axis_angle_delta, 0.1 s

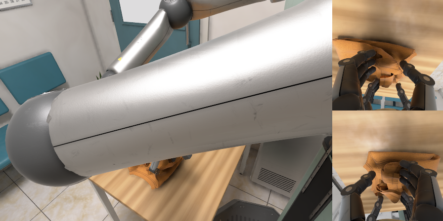R 529 7 53, -9 -3 -100, -28 -96 5, 56, tips 0 -38 145, 23 36 147, 0 36 147, -23 36 147. L 428 30 53, 13 -10 -99, 28 96 -6, 56, tips 0 38 145, 23 -36 147, 0 -36 147, -23 -36 147. Base. Camera 245 423 618, 28 -74 -61, -95 -29 -8

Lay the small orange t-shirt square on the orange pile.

right position: 0.2 1.0 0.0; rotation: 0.65 -0.76 0.04 0.5; gripper: 5.6; thumb: 0.0 -0.1 0.0; index: 0.0 0.0 0.0; ring: 0.0 0.0 0.0
left position: 0.3 1.0 -0.1; rotation: 0.73 0.21 -0.65 0.7; gripper: 5.6; thumb: 0.0 0.1 0.0; index: 0.0 0.0 -0.1; middle: 0.0 -0.1 -0.1; ring: 0.0 -0.1 -0.1
base: 0.0 0.0 0.0
